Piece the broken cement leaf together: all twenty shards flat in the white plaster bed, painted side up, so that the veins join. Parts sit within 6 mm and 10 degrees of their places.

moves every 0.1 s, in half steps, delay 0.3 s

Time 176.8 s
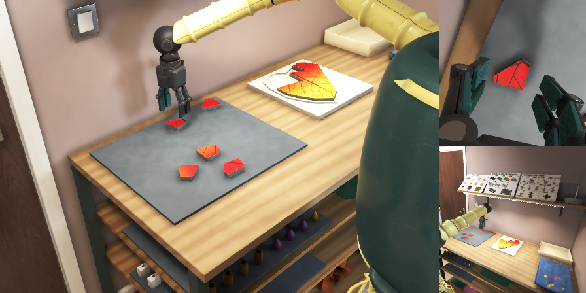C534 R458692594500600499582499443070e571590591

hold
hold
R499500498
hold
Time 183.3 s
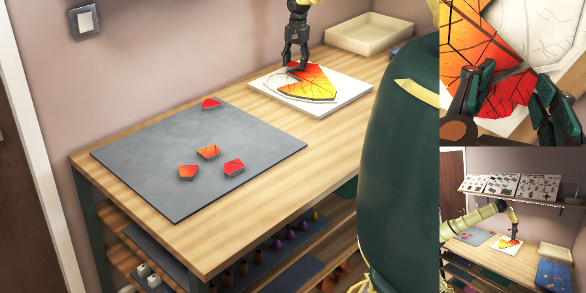C534 R567694683499600500415499553057e636571608

R501504497
R501506497502500499500
R499504498
R497506499
R499508498
R502510499497500497500
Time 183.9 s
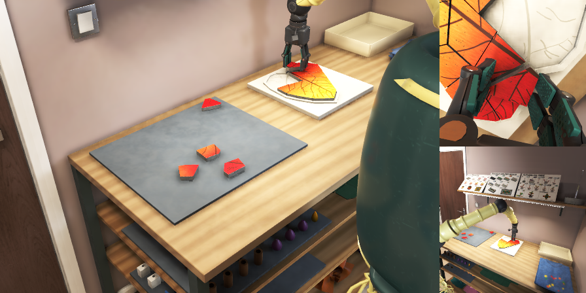C534 R567695683499600501415499553057e636572608

R504508499496500495500e495514506
R500508500496500493500
R499508498493500492500
R497504499496500493500
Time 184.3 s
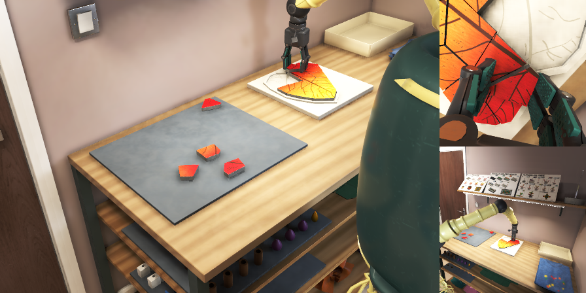C534 R567697683501600500415501553057e634573608

R498502501499500496510
R500500500499500498509
hold
hold
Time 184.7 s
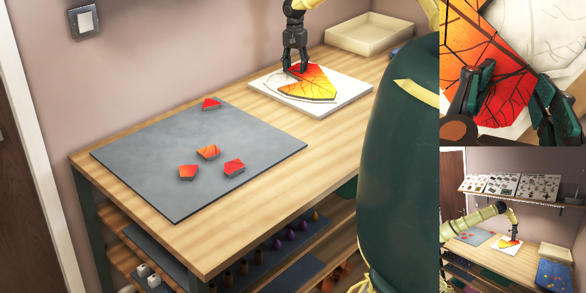C534 R567699683506600496415507553057e631576609

R499500498
hold
hold
hold
R499482498500498500500
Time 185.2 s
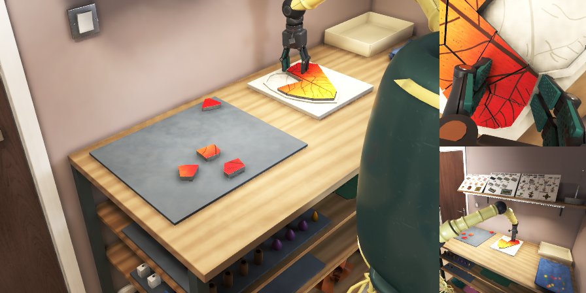C534 R567699683506600496415507553066e630576609

R495464491500496500500
R482456468500484500500
R466460444500470500500
R448470420500456500500e502460480
R438480402501444502500e500462481
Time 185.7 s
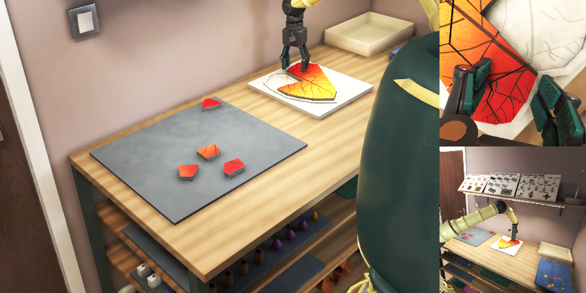C534 R567696683506600496415507551066e631574608

R436490394501438502500e492466481
R433494391499438503500e486474483
R431496392499438503500e483480486
R433498391498438501500e477484488
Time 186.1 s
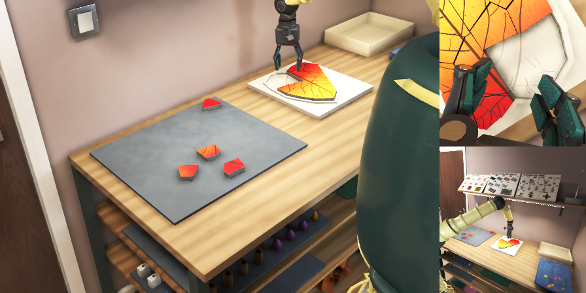C534 R559690669506600498404507528066e631565604

R433498391498438501500e473486487
R433500391499438503500e472492490
R433500391497438503500e470494490
R435498390497438503500e465496490
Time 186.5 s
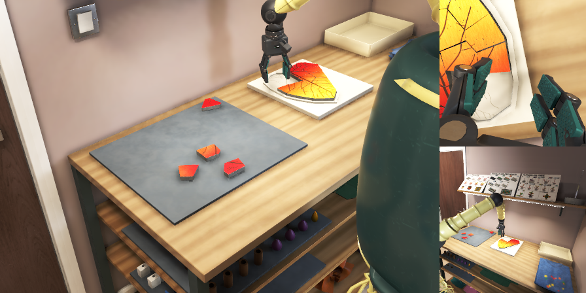C534 R543689643505600502403506476066e627559601

R434500393496440501500e462500491
R434500393496440501500e458504492
R434500393499438503500e455506491
R435500390499438503500e451508490
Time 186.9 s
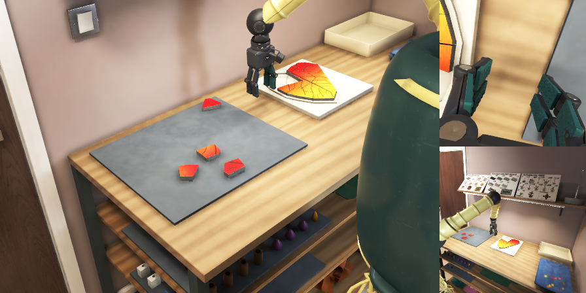C534 R530689622503600503421504439066e620557598

R433498391496438501500e446510489
R433500391496438501500e444514488
R434500393496438501500e441518485
R434502393496438501500e436520484
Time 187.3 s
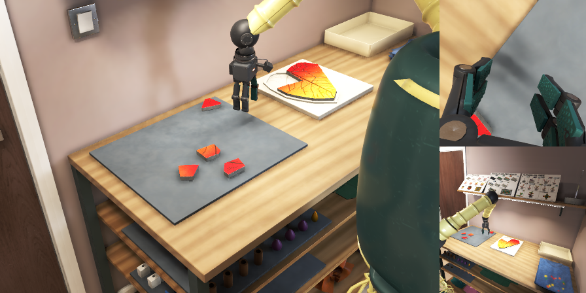C534 R514689596501600503463503407066e609558595

R434504395498440501500e435524485
R438510400498440501500e434528483
R448518413498446501500e439532485
R460522431498456501500
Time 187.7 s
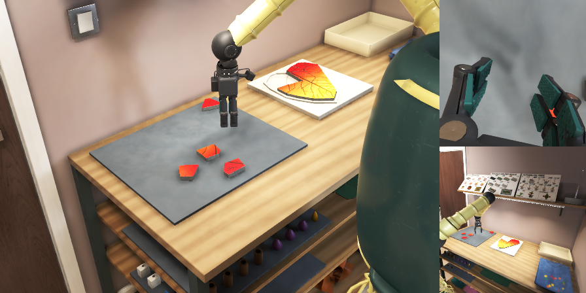C534 R500689572500600501509501400066e596561592

R474528458498472501500
R487528479498486501500
R496518495
R499506498
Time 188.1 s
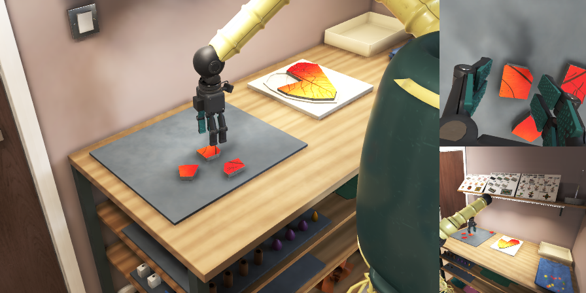C534 R488692553500600500548500412066e582567588

hold
hold
R501500502
hold
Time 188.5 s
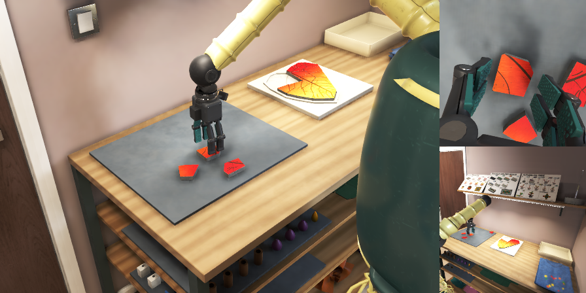C534 R486696551500600499553500415066e578570587

R503500501
R503500501
hold
hold
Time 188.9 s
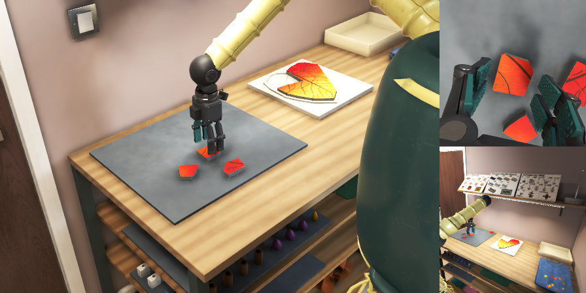C534 R486696551500600499553500415066e579570587

R500500500
hold
R500506500
R500518500
R499526498
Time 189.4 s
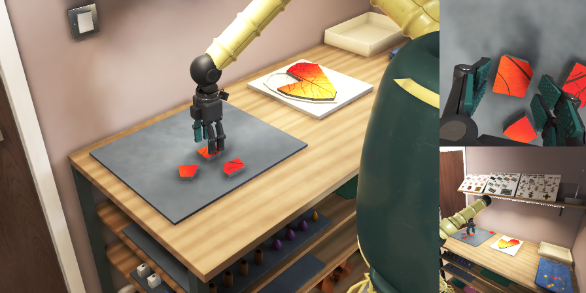C534 R487696551500600499553500415066e579570587

R499526498498500501500e494520506
R500518500e498518507
R502508499500500500500e499508503
hold
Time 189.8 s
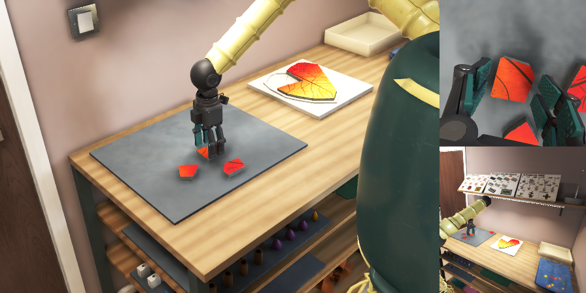C534 R487701551500600499553499415066e577571587

R499500498
R500500500500500500477
hold
hold
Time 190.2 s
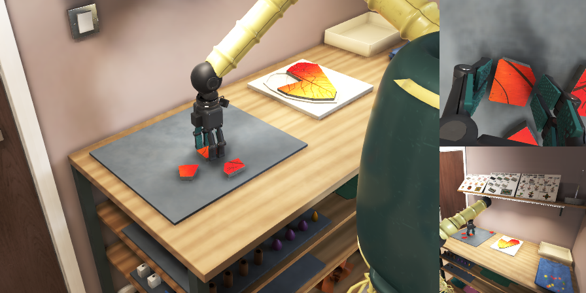C534 R487702551500600499553499415066e577574588

hold
hold
hold
hold
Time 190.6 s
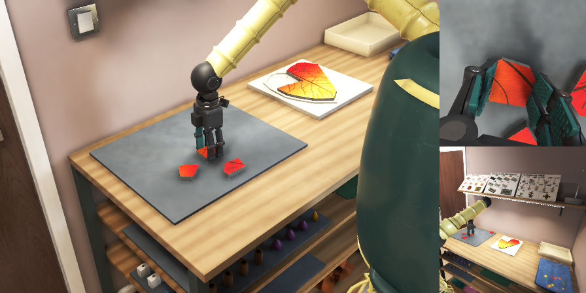C534 R487702551500600499553499415052e577574588

hold
R499498498
R499498496
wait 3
R500482500
R501464504
R512450517500508500500
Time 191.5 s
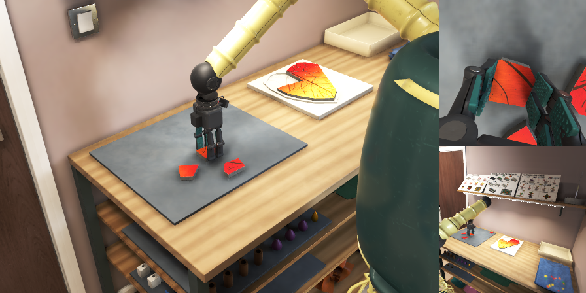C534 R487702550500600499553499415052e577573588

R523448535500518500500e546470513
R535460554500534500500e556472518
R544476568500550500500e557472516
R550486573500560500500e556472512
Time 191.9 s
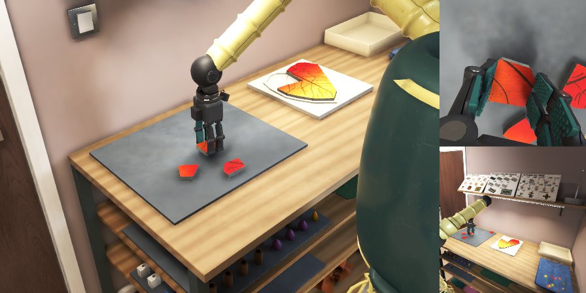C534 R488696552499600499551499414052e580569588

R550490575499564498500e551472509
R550496575499566498500e546476507
R550498575500566500500e545476505
R550500575502566499500e543478504
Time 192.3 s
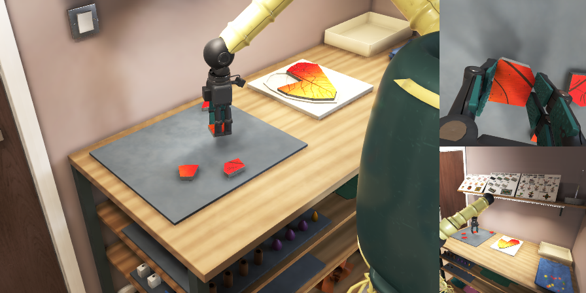C534 R496690566498600499519499402052e593563592

R550496575501566497500e540480502
R550498575499566498500e538482501
R550498575500564500500e535482500
R550500575502564499500e532482501
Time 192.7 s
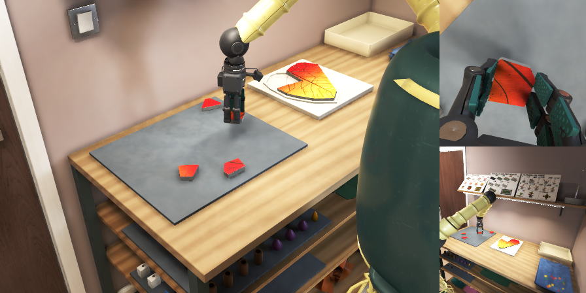C534 R507689582498600499469499405052e603558593

R548498575502566499500e529484499
R548500575502566499500e527486498
R550498575500566500500e525488499
R550498575500566500500e522488497
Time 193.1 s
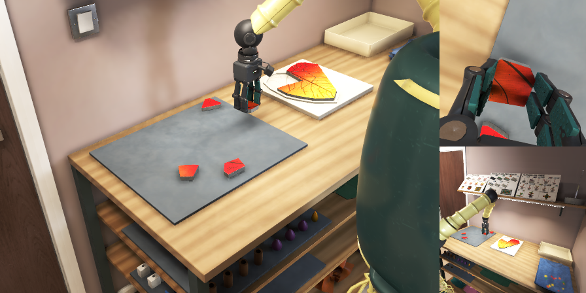C534 R518689599498600499428498431052e612554594

R550498573501566497500e518492499
R550498575501564497500e516492497
R550498575500564500500e514492498
R550500575500566500500e512494498
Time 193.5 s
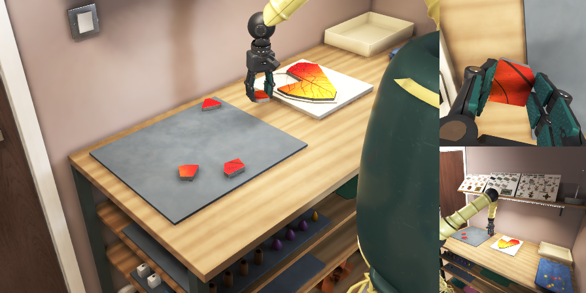C534 R529689615498600500403498475052e618552594

R550500573502566499500e508498500
R548498575502566499500e506498500
R550498575502566499500e505500503
R550500575502566499500e501504504
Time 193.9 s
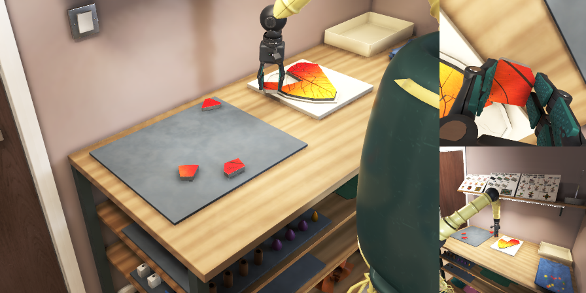C534 R539689630499600500402499518052e622551594

R550504573502564499500e497508505
R545508570500556500500e499514509
R540512561500546500500e497518511
R529518541502530499500e495518512
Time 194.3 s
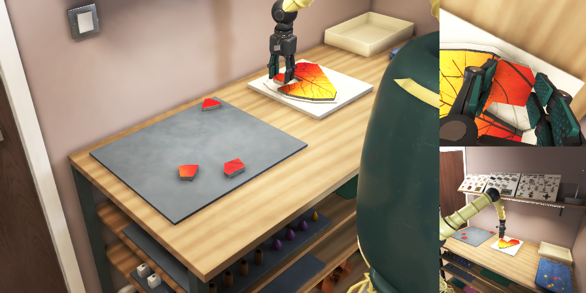C534 R551689648499600500427499568052e624551595

R517520522502514499500
R506512506502504499500
hold
R499498498
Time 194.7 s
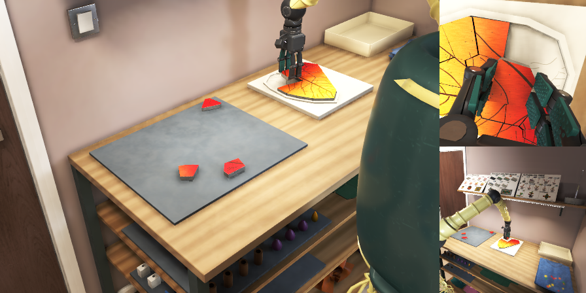C534 R559692661499600500453500588052e624555597

hold
hold
R499502498
R499506498
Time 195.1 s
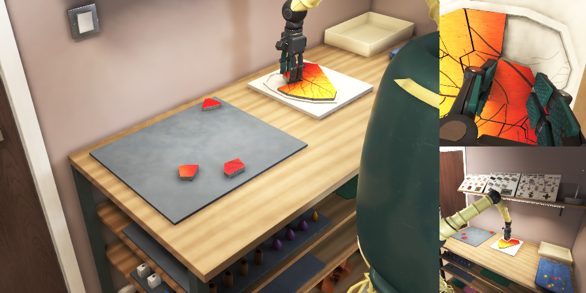C534 R561694662500600501456499590052e623556597

R501506497
R502506499
R500506500
R499508498
R501510497497500499500
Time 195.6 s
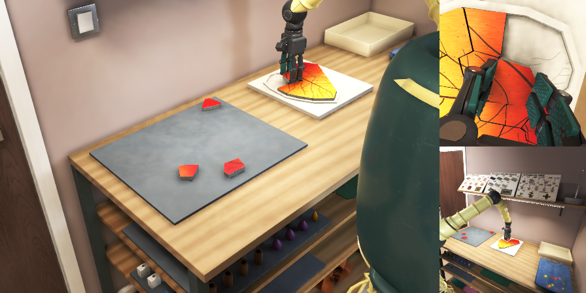C534 R561695662500600501456499590052e623556598

R504508499495500497500
R503506501492500496500
R500506500490500495500
R498506501492500496500
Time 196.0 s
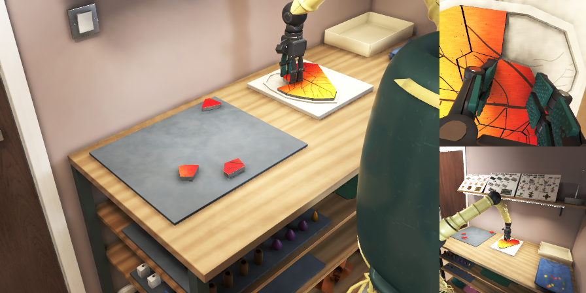C534 R561698662500600500456500590052e622558599

R500504500495500497510
R500502500499500498509
hold
hold
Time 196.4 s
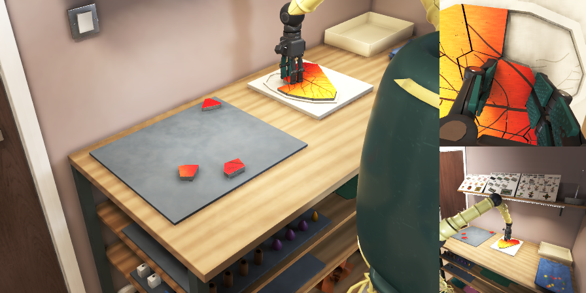C534 R561699662503600494456507589052e621561601

hold
hold
R499482498
R495466491e514480491
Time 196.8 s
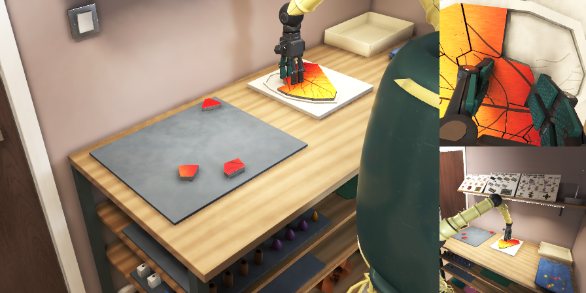C534 R561699663504600493456508589061e621562601

R478458469501496502500e507470483
R462460445501490502508e490462474
R444470419500484500500e473458466
R430480402500482500500e462462464
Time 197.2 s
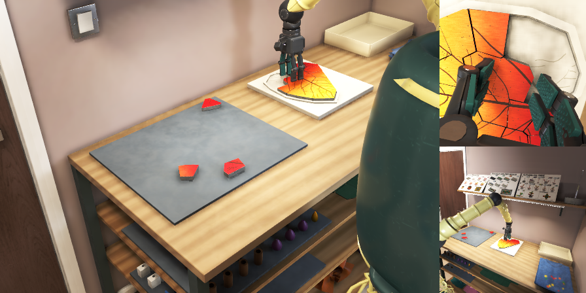C534 R560695661504600493456507589061e622560600

R428490395502480499500e455466462
R428496395501480502500
R428498395501480502500
R425498393501480502500e446478462
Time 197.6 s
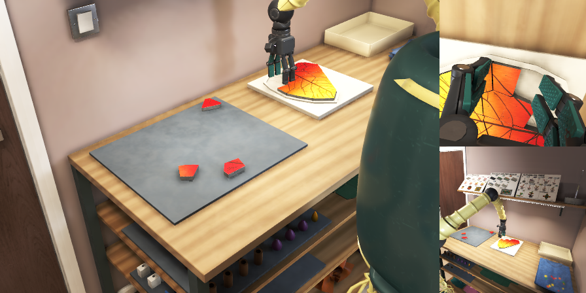C534 R548689643504600495445506583069e617551593

R425498393501480502500e449484463
R428498395499480503500e446486462
R428500395499482503500e444488461
R428500395501482502500e443490459
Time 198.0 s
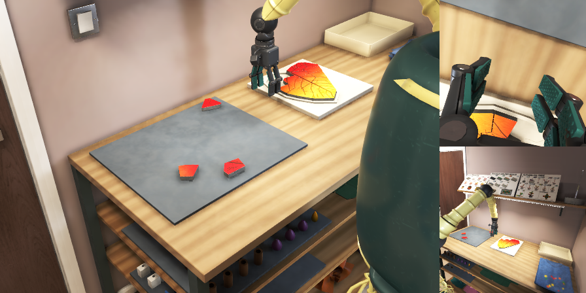C534 R532689620504600497433505574069e605545584

R428500395501480502500e443492457
R426498395501480502500e443494457
R426498395501480502500e443498457
R428500395499480503500e444500454
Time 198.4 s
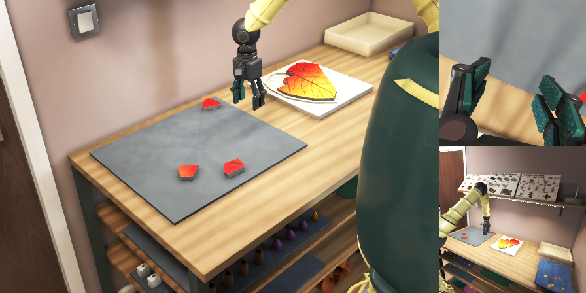C534 R518689600503600498424504565069e592542575

R428500395499480503500e445502452
R426498395501480502500e445506452
R426498395501480502500e445508450
R426500395499480503500e445510450
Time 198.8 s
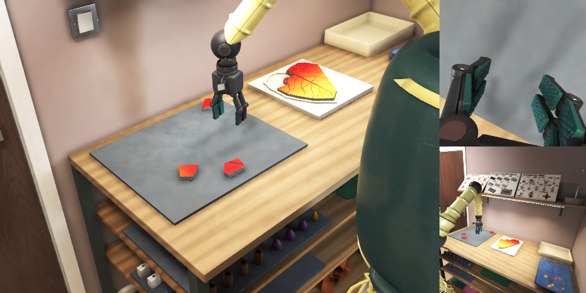C534 R500689574502600499414503551069e579541564

R428504397499480503500e445514452
R431510400501482502500e446520454
R440518414501484502500
R452524431499484503500
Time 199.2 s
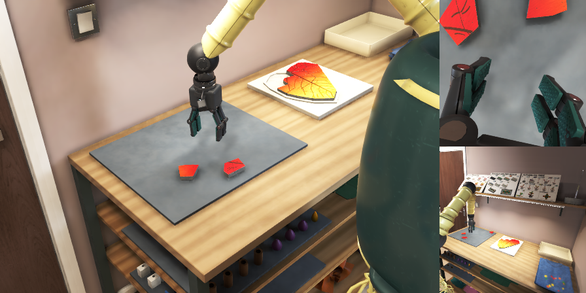C534 R484689551501600499407502538069e567543553

R471528459499490503500
R488528481499496503500
R496516495
hold
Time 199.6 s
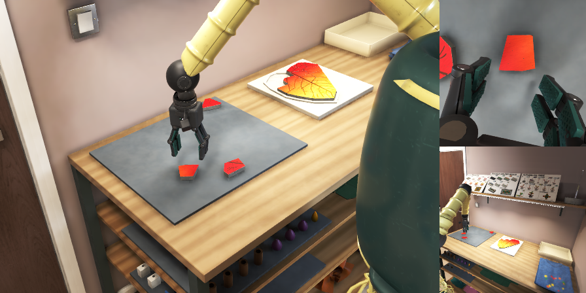C534 R472693533501600500403501526069e555548543

R500500500
hold
R500502500
R502514499
R502526499
